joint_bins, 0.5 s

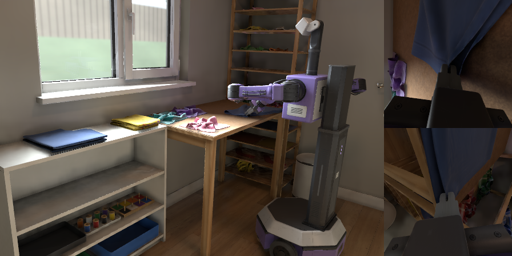R joints 88 131 72 144 -132 -43 -42, 377 -472 809, 74 -19 -64, 66 8 74, 3. L joints 85 18 80 119 -115 -107 53, 465 -45 809, 75 -10 -66, -67 -8 -74, 4. Torso joints 613. Base. Camera -583 1818 1243, 62 -75 -25, -76 -64 3

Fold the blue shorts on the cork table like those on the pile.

128 128 128 128 128 128 128 64 128 128 128 128 128 128 129 64 128 128 128 128
